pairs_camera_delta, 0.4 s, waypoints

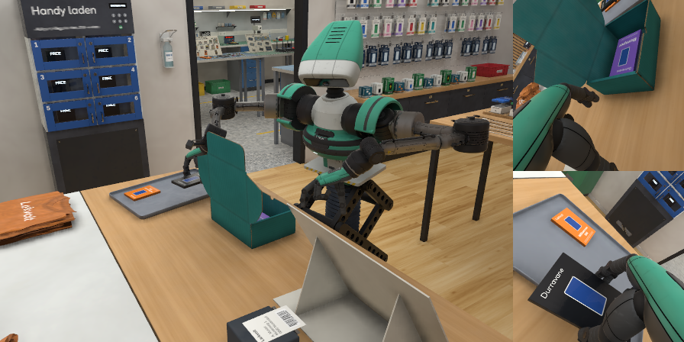R -235 24 1641, -3 93 36, -72 -27 64, 74, tips 15 4 124, 23 94 127, 7 93 125, -10 43 56, -22 41 51. L 201 106 1285, -13 96 26, 95 20 -24, 96, tips 15 12 123, 23 -106 124, 6 -106 125, -10 -40 66, -21 -39 60. Base. Camera 706, -2 -94 -35

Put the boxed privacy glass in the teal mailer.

R: position x=+96 y=-32 z=-28 rotation rx=-0.2 ry=-28.8 rz=-11.7 grip=-15 thumb thumb_x=+0 thumb_y=+31 thumb_z=-4 index index_x=-1 index_y=-9 index_z=+1 middle middle_x=+0 middle_y=-21 middle_z=-3 ring ring_x=+0 ring_y=+0 ring_z=-1 little little_x=+0 little_y=+0 little_z=+0 | L: position x=+0 y=-1 z=+0 rotation rx=-0.1 ry=+0.0 rz=+0.0 thumb thumb_x=+0 thumb_y=+0 thumb_z=+0 index index_x=+0 index_y=+0 index_z=+0 middle middle_x=+0 middle_y=+0 middle_z=+0 ring ring_x=+0 ring_y=+0 ring_z=+0 little little_x=+0 little_y=+0 little_z=+0 | base forward=+0 left=+0 turn_left=+0.0
